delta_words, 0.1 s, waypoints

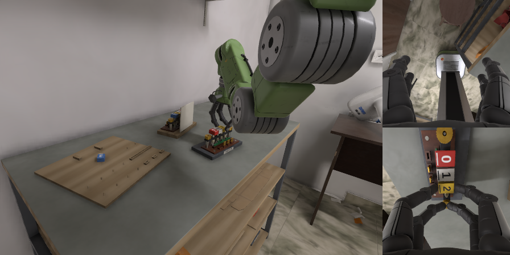R 143 269 717, 7 99 8, -71 -1 70, 28, tips 18 -21 146, 18 23 146, -18 8 142, -18 -8 142. L -255 166 66, 0 100 0, 16 0 99, 126, tips 18 74 147, 18 -74 147, -18 -74 147, -18 74 147. Base. Camera 357, 2 37 93, 100 -6 0

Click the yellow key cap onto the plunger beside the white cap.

R left 3 up 7 open 9t500495500i500505500m500514504r500486504 L right 0 tipaway 0 B500500501
